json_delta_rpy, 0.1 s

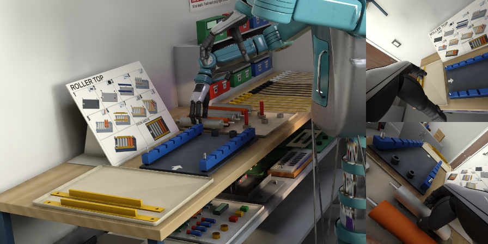R 487 -378 36, 0 0 -100, 51 86 0, 28, tips 15 25 124, 21 68 125, 4 69 126. L 413 89 336, 0 0 -100, -100 0 0, 96, tips 15 12 123, 21 -106 124, 4 -106 125. Base. Camera 516 1801 623, 2 -97 -26, -100 0 -8

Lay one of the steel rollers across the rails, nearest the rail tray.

{"right": {"position": {"x": -0.4, "y": -0.8, "z": 15.3}, "grip": 0.14}}
